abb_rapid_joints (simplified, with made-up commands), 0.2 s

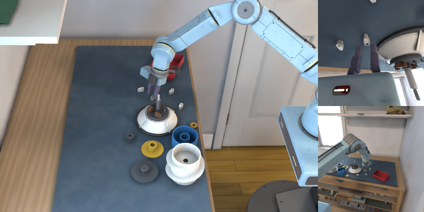R joints 37 58 28 80 -30 48 -67, 663 -185 46, 16 17 -97, -71 70 0, 20. Torso joints 530. Base. Camera 732 1052 1158, -5 -72 -69, -100 4 4
MoveAbsJ [36.6,58.3,28.5,79.8,-30.2,48.1,-67.1], v10, fine, tool0;
g_MoveTo 20.3;
Set_torso [529.9];
Set_base [0.0,0.0,0.0];

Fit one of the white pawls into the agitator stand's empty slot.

MoveAbsJ [36.0,58.8,29.2,77.0,-35.4,55.3,-79.0], v60, fine, tool0;
g_MoveTo 33.3;
Set_base [-0.1,0.0,0.0];
